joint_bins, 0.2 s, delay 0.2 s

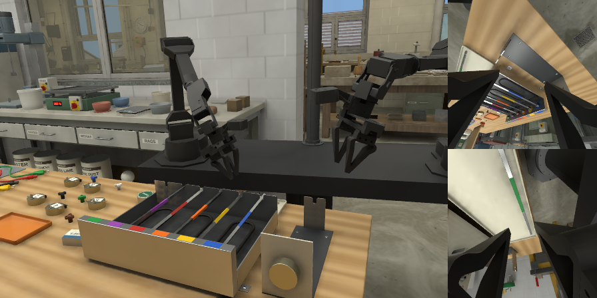R joints 37 1 130 37 32 -70, 312 -197 883, 9 47 -88, -98 19 0, 34. L joints 37 34 55 12 75 -38, 495 95 993, 11 -33 -94, 96 29 1, 65. Camera 1230 69 1239, -91 -29 -28, -29 96 -5

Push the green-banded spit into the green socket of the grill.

131 136 128 135 122 123 130 128 128 128 128 128 128 251
